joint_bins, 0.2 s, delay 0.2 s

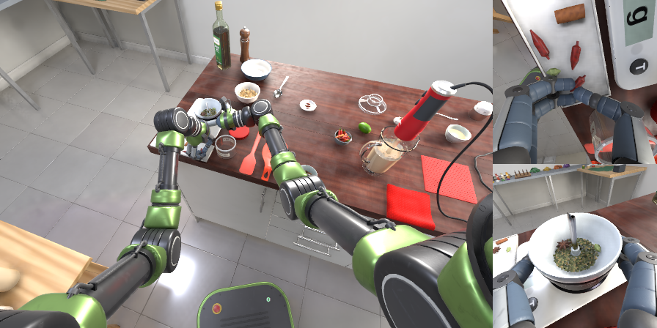R joints -6 36 56 73 -77 19, 788 36 59, 71 61 -35, 65 -76 0, 99, tips 0 -57 145, 12 59 146, -12 59 146. L joints -10 24 91 25 -84 143, 632 75 6, 0 0 -100, 62 -78 0, 0, tips 0 7 128, 12 -9 131, -12 -5 130. Torso joints 633. Base. Head -9 56. Camera 106 -11 696, 55 -8 -83, -15 -99 0

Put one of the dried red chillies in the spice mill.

128 128 128 128 128 128 170 128 128 128 128 128 128 128 128 128 128 143 123 128 119 132 0 128 128 128 128 128 128 128 128 128 128 128 128 128 128 128
